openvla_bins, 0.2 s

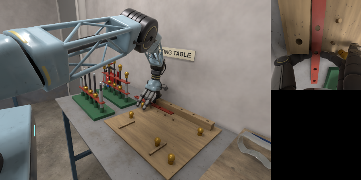R 116 95 1019, -11 95 31, -73 13 -67, 22, tips 0 -23 158, 30 113 167, 0 22 161, -30 110 168. Camera 466, 4 -93 -36

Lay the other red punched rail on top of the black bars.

128 125 128 128 128 128 12 128 129 127 128 127 129 128 126 127 128 127 129
